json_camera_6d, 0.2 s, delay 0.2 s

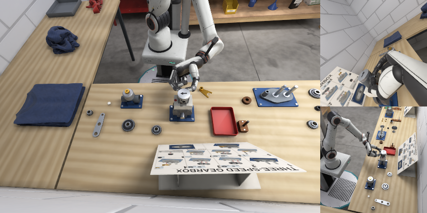R 104 -62 667, -8 97 -21, -99 -5 13, 0, tips 24 51 155, 26 80 157, 9 64 89, -15 61 79, -31 59 72. Camera 721, -8 -49 -87
{"arm": {"position": [0.104, -0.062, 0.667], "rotation": [-0.113, -0.216, -0.970, -0.990, -0.053, 0.128], "gripper": 0.000, "thumb": [0.024, 0.051, 0.155], "index": [0.026, 0.080, 0.157], "middle": [0.009, 0.064, 0.089], "ring": [-0.015, 0.061, 0.079], "little": [-0.031, 0.059, 0.072]}}

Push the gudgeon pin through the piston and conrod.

{"arm": {"position": [0.104, -0.061, 0.668], "rotation": [-0.113, -0.216, -0.970, -0.990, -0.053, 0.127], "gripper": 0.004, "thumb": [0.024, 0.048, 0.154], "index": [0.026, 0.082, 0.156], "middle": [0.009, 0.064, 0.089], "ring": [-0.015, 0.061, 0.080], "little": [-0.030, 0.059, 0.073]}}
